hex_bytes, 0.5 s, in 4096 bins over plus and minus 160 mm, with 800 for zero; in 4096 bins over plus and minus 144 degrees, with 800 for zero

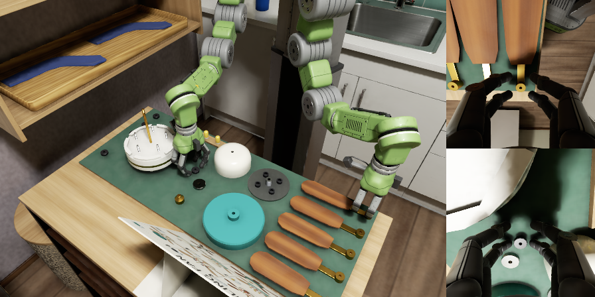R -121 760 719, 1 100 0, 77 0 64, 31, tips 18 -23 147, 18 24 147, -18 23 146, -18 -24 147. L 367 733 535, 0 100 0, 58 0 81, 28, tips 18 22 146, 18 -22 147, -18 -22 147, -18 22 146. Base. Camera 786, -2 69 72, 100 3 0

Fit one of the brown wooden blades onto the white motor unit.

800800800800800800C0680080080080080080080080080080080080081080C96B800800800C5F800800800800800800800800800800800800800800800
